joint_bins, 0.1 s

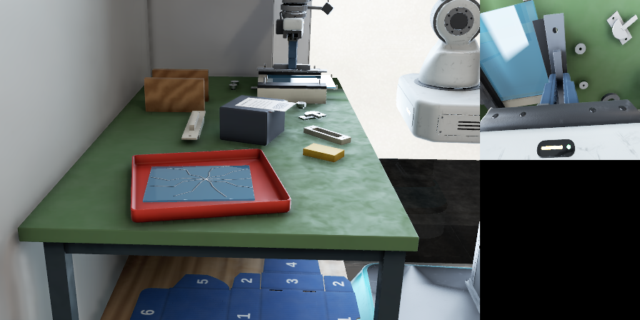R joints 7 16 128 1 36 -5, 453 -47 107, 0 1 -100, 4 100 1, 10. Torso joints 484. Base. Camera 435 1506 402, 9 -93 -34, -99 -10 0

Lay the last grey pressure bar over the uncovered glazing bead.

129 130 128 127 128 125 17 128 128 128 128
